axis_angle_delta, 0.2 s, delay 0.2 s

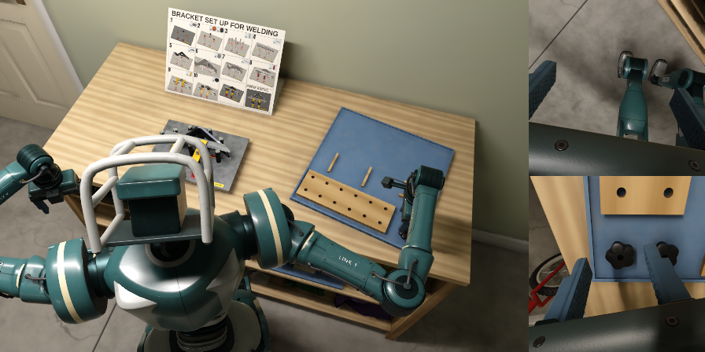R 57 -627 106, 1 1 -100, 85 -52 0, 51. L 346 269 155, 0 0 -100, 0 -100 0, 110. Base. Camera -363 -70 1200, 52 -17 -84, -29 -96 1

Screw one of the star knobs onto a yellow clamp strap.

right position: -1.7 -2.5 -3.0; rotation: -0.09 0.08 0.99 4.6
left position: 0.0 0.0 0.1
